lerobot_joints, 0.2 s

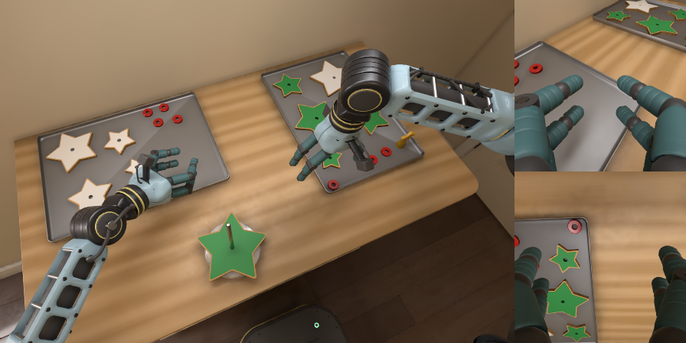R joints 108 35 -92 93 105 -97 -32, 485 -132 146, 0 0 -100, 0 100 0, 112, tips 19 -66 131, 19 66 131, -19 66 131, -19 -66 131. L joints 71 61 -77 97 -64 28 -130, 610 153 92, 55 -72 -43, -79 -61 1, 32, tips 19 24 131, 19 -25 131, -19 -26 131, -19 26 131. Torso joints 620. Base. Camera 270 129 668, 41 -19 -89, -37 -93 4
{"right_j1.pos": 108.1, "right_j2.pos": 35.4, "right_j3.pos": -92.4, "right_j4.pos": 92.6, "right_j5.pos": 105.0, "right_j6.pos": -97.4, "right_j7.pos": -32.2, "right_grip.pos": 100, "right_thumb_x.pos": 18.6, "right_thumb_y.pos": -65.9, "right_thumb_z.pos": 131.2, "right_index_x.pos": 18.6, "right_index_y.pos": 65.7, "right_index_z.pos": 131.2, "right_middle_x.pos": -18.6, "right_middle_y.pos": 65.7, "right_middle_z.pos": 131.2, "right_ring_x.pos": -18.6, "right_ring_y.pos": -65.7, "right_ring_z.pos": 131.2, "left_j1.pos": 71.3, "left_j2.pos": 60.9, "left_j3.pos": -76.9, "left_j4.pos": 96.7, "left_j5.pos": -63.8, "left_j6.pos": 28.5, "left_j7.pos": -129.5, "left_grip.pos": 29, "left_thumb_x.pos": 18.6, "left_thumb_y.pos": 24.0, "left_thumb_z.pos": 130.6, "left_index_x.pos": 18.6, "left_index_y.pos": -24.6, "left_index_z.pos": 130.8, "left_middle_x.pos": -18.6, "left_middle_y.pos": -25.8, "left_middle_z.pos": 131.0, "left_ring_x.pos": -18.6, "left_ring_y.pos": 25.6, "left_ring_z.pos": 131.0, "t1.pos": 620.5, "forward.pos": 0.0, "left.pos": 0.0, "turn_left.pos": 0.0}

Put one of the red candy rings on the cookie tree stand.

{"right_j1.pos": 108.1, "right_j2.pos": 35.5, "right_j3.pos": -92.4, "right_j4.pos": 92.6, "right_j5.pos": 105.1, "right_j6.pos": -97.3, "right_j7.pos": -32.2, "right_grip.pos": 100, "right_thumb_x.pos": 18.6, "right_thumb_y.pos": -65.8, "right_thumb_z.pos": 131.2, "right_index_x.pos": 18.6, "right_index_y.pos": 65.7, "right_index_z.pos": 131.2, "right_middle_x.pos": -18.6, "right_middle_y.pos": 65.7, "right_middle_z.pos": 131.2, "right_ring_x.pos": -18.6, "right_ring_y.pos": -65.7, "right_ring_z.pos": 131.2, "left_j1.pos": 80.0, "left_j2.pos": 53.0, "left_j3.pos": -88.2, "left_j4.pos": 90.0, "left_j5.pos": -85.8, "left_j6.pos": 19.5, "left_j7.pos": -101.5, "left_grip.pos": 32, "left_thumb_x.pos": 18.6, "left_thumb_y.pos": 25.5, "left_thumb_z.pos": 131.1, "left_index_x.pos": 18.6, "left_index_y.pos": -26.5, "left_index_z.pos": 131.1, "left_middle_x.pos": -18.6, "left_middle_y.pos": -26.6, "left_middle_z.pos": 131.4, "left_ring_x.pos": -18.6, "left_ring_y.pos": 26.2, "left_ring_z.pos": 131.4, "t1.pos": 620.6, "forward.pos": -0.1, "left.pos": -0.1, "turn_left.pos": 0.0}
